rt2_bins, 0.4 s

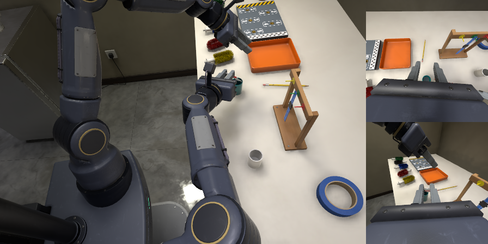R 488 387 210, 56 78 -30, 83 -54 14, 15. L 574 483 228, 66 -15 -73, -24 -97 -2, 34. Camera 360 -133 747, -6 56 -82, 98 -11 -15

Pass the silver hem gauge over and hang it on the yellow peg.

0 135 110 131 110 115 182 230 124 123 126 129 124 118 175
